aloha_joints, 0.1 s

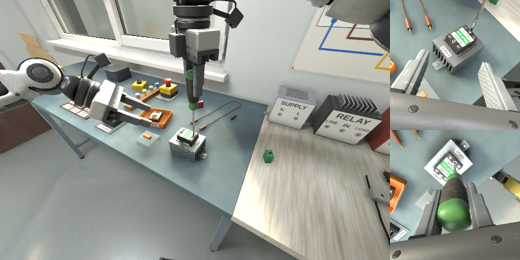R joints 117 1 -93 67 -65 98 -59, 443 47 244, 0 0 -100, -81 -59 0, 29. L joints 76 76 -71 117 121 -51 -40, 430 181 164, 28 -76 -59, -94 -35 0, 64. Torso joints 378. Base. Head 6 42. Camera 123 9 398, 74 8 -67, 11 -99 0
[1.325, 1.331, -1.242, 2.033, 2.111, -0.882, -0.702, 0.58, 2.035, 0.016, -1.621, 1.172, -1.130, 1.714, -1.030, 0.26, 0.378, 0.000, 0.000, 0.000, 0.108, 0.734]

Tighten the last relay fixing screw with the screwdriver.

[1.325, 1.330, -1.241, 2.031, 2.112, -0.883, -0.702, 0.58, 2.074, 0.018, -1.689, 1.183, -1.065, 1.663, -0.521, 0.17, 0.378, 0.000, 0.000, 0.000, 0.109, 0.733]
